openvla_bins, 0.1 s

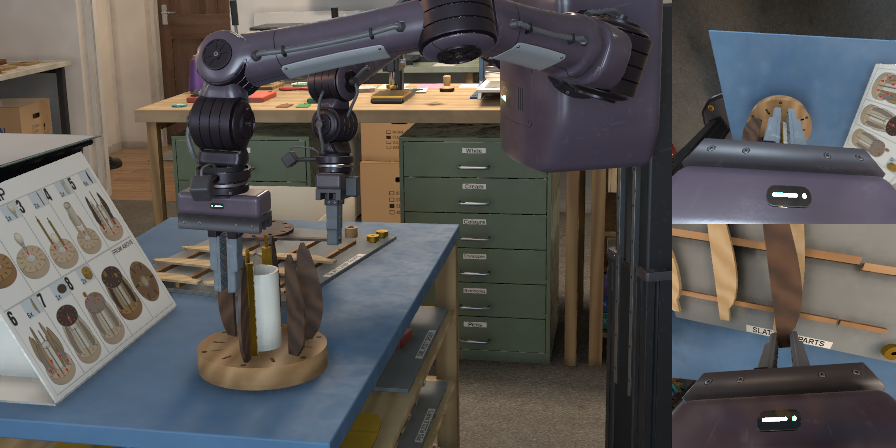R -3 26 2063, 0 100 9, 21 -9 97, 17. L -141 74 1452, 1 97 26, -96 -7 28, 8. Base. Camera 574, -4 -97 -24

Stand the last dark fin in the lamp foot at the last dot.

125 129 119 116 110 130 0 125 116 130 137 140 136 60 128 128 128
